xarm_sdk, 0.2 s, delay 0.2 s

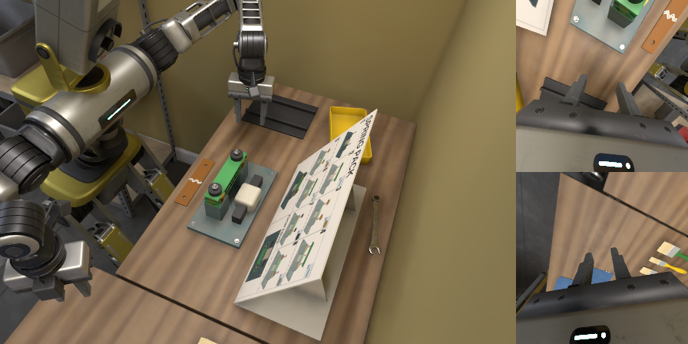R 286 -353 166, 0 0 -100, 77 64 0, 32. L 323 231 108, 4 -11 -99, -95 -32 -1, 54. Base. Camera 677 -447 823, -27 57 -78, 89 46 2
right.set_servo_cartesian([286.3, -352.7, 166.3, 179.9, -0.1, 129.7])
right.set_gripper_position(249)
left.set_servo_cartesian([323.5, 231.1, 108.1, -179.7, -6.8, -71.5])
left.set_gripper_position(415)
base.move(0.0, 0.0, 0.0)

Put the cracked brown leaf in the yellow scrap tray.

right.set_servo_cartesian([286.3, -352.8, 166.2, 179.9, -0.2, 129.7])
left.set_servo_cartesian([274.5, 152.2, 99.9, -180.0, 0.0, -80.8])
base.move(-0.1, -0.1, 0.0)
